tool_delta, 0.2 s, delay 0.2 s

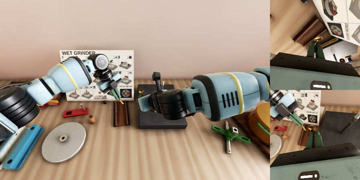R 33 384 350, -34 63 70, 90 0 44, 6. L -94 454 420, 32 94 -11, 72 -17 67, 6. Base. Head 0 44. Camera 554, 0 69 72, 100 0 0

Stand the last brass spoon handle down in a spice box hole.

R500500499500500500494 L496496469515543539494 B500500500 E500500
